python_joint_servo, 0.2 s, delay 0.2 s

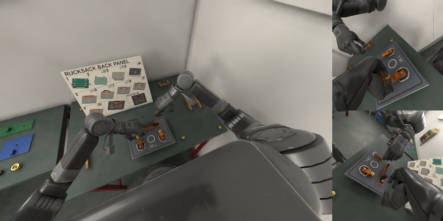R joints 27 38 -27 113 77 -89 -44, 362 -148 957, 0 0 -100, 2 100 0, 15, tips 17 26 106, 17 68 108, 6 43 74, -10 40 66, -22 39 60. L joints 27 26 -45 117 60 -82 -30, 312 19 916, 0 0 -100, 0 100 0, 5, tips 18 -32 106, 18 -60 108, 6 -44 66, -10 -42 59, -21 -41 54. Torso joints 384. Base. Head -23 55. Camera 58 -29 1465, 53 -22 -82, -39 -92 0
right.servo_j([0.473, 0.657, -0.469, 1.969, 1.350, -1.556, -0.775])
right.gripper.move(0.015)
right.move_thumb(0.017, 0.026, 0.106)
right.move_index(0.017, 0.068, 0.108)
right.move_middle(0.006, 0.043, 0.074)
right.move_ring(-0.010, 0.040, 0.066)
right.move_little(-0.022, 0.039, 0.060)
left.servo_j([0.472, 0.449, -0.783, 2.038, 1.047, -1.438, -0.530])
left.gripper.move(0.005)
left.move_thumb(0.018, -0.032, 0.106)
left.move_index(0.018, -0.060, 0.108)
left.move_middle(0.006, -0.044, 0.066)
left.move_ring(-0.010, -0.042, 0.059)
left.move_little(-0.021, -0.041, 0.054)
torso.move(0.384)
base.move(0.000, 0.000, 0.000)
head.move(-0.399, 0.959)

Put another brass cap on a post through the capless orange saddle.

right.move_middle(0.006, 0.044, 0.074)
right.move_ring(-0.010, 0.041, 0.066)
right.move_little(-0.022, 0.040, 0.060)
left.servo_j([0.439, 0.457, -0.786, 2.008, 1.046, -1.391, -0.572])
left.gripper.move(0.003)
left.move_thumb(0.018, -0.032, 0.105)
left.move_index(0.019, -0.056, 0.106)
left.move_middle(0.006, -0.044, 0.067)
left.move_ring(-0.010, -0.042, 0.058)
